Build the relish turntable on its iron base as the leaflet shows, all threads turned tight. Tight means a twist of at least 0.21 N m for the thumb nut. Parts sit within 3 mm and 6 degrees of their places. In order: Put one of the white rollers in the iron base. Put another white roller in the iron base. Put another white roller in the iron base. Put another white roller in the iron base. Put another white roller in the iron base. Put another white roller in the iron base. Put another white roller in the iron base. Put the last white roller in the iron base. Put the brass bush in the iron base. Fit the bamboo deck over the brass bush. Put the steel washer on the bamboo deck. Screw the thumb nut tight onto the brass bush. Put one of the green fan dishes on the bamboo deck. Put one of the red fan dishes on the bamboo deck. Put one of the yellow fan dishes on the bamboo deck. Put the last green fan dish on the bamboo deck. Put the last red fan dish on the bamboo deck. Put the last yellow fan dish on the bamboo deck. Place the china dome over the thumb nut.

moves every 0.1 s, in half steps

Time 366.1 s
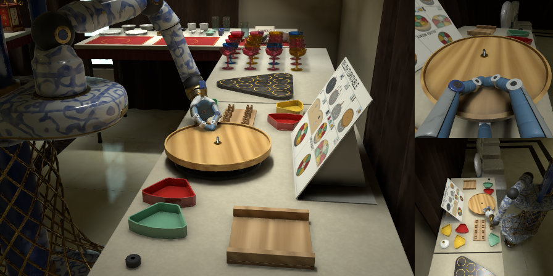C522 R501625569522534408414551498005t500496645i505503640m483513646e453531615

R500502498515500506500m539472460
Rm540473461
hold
hold
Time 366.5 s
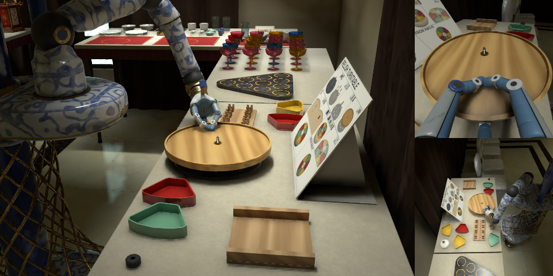C522 R501625569522539410413550500005t500496645i505503640m483514646e454527614

R500504498507502503500t500528477i477486477m537475466
Rt500506492i494496494m520485485
Rt500478501i518510505m495499498
Rt500474502i527515507m485505500
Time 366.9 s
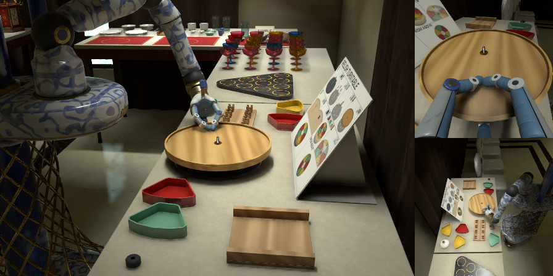C522 R501625569521541411413549502015t500487644i510505640m481511645e454527613

R500502500t500466503i526517508m484508501
Rt500480502i517511504m486507502
Rt500491500i507504501m494503500
hold
Rt500501500m495503500
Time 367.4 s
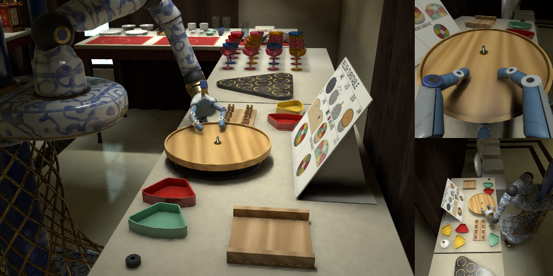C522 R501625569520542411413548503057t500462646i532518646m471517646e454526613

Rm494503501
hold
Rt500501500m493504501
Rm493504501
R498498511
R494496525m492504501
R490496538m493504501
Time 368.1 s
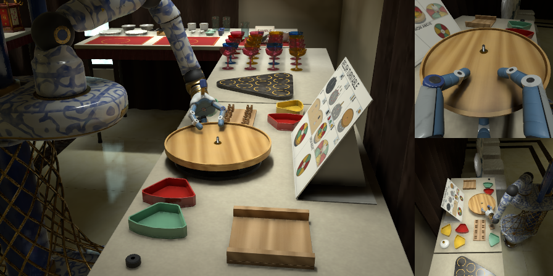C522 R501625570520542411413548503059t500463646i532518646m467519647e454526613

R489496546m501500500
R488496553m504498500
R487496557
R488490551
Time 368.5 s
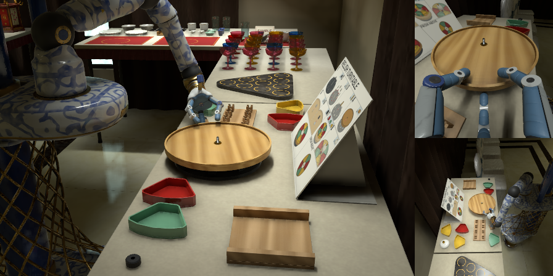C522 R498624581521542411413548502060t500463646i532518646m466520647e451527616

R490476540
R493472533509498503500t500504500i497498500m504497499
R495486531523498506500t500510498i488493497m513492496
R496498539542498512500t500501500i498499500m502499500
